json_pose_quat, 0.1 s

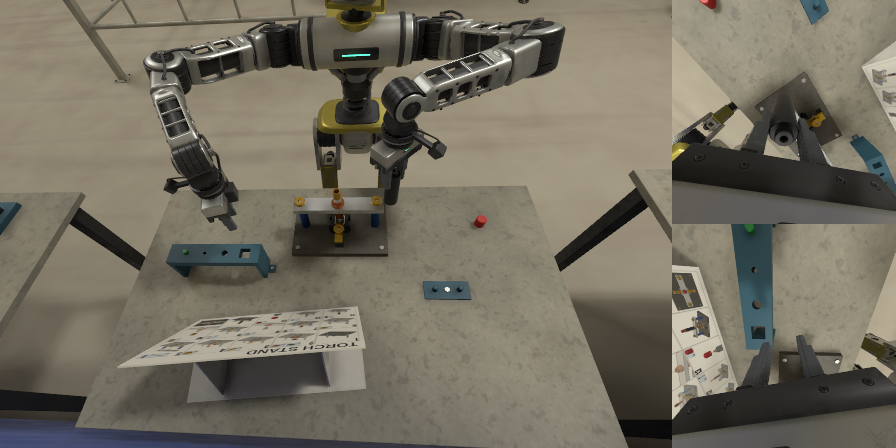R 506 -312 187, 0 0 -100, -96 -26 0, 35. L 437 87 251, 0 1 -100, 67 -74 -1, 35. Base. Camera 915 9 800, -54 -8 -84, -4 100 -7
{"right": {"position": [0.506, -0.312, 0.187], "rotation": [0.000, -0.795, 0.607, 0.002], "gripper": 0.035}, "left": {"position": [0.437, 0.087, 0.251], "rotation": [0.004, -0.933, -0.361, -0.001], "gripper": 0.035}, "base": [0.000, 0.000, 0.000]}

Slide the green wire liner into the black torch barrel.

{"right": {"position": [0.527, -0.373, 0.176], "rotation": [0.000, -0.722, 0.691, 0.001]}, "left": {"position": [0.428, 0.029, 0.273], "rotation": [0.001, -0.867, -0.498, -0.002], "gripper": 0.025}}
